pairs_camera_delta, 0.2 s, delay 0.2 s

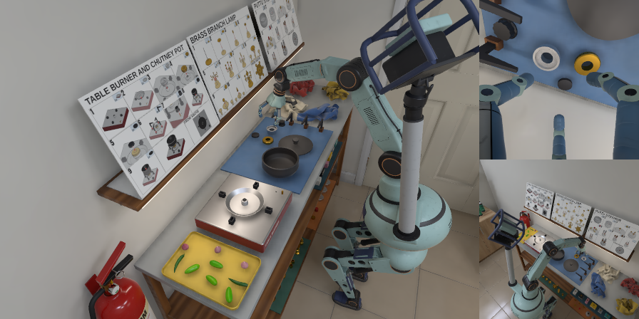R 159 -217 1600, -19 68 71, -60 50 -63, 82, tips 0 -48 147, 43 25 146, -43 25 147. Base. Camera 1791, -7 -78 -62

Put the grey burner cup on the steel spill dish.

position x=+13 y=+20 z=+62 rotation rx=-0.6 ry=+1.9 rz=+0.0 grip=-18 thumb thumb_x=+0 thumb_y=+10 thumb_z=-1 index index_x=-12 index_y=-7 index_z=-1 middle middle_x=+12 middle_y=-7 middle_z=-1 | base forward=+0 left=+0 turn_left=+0.0
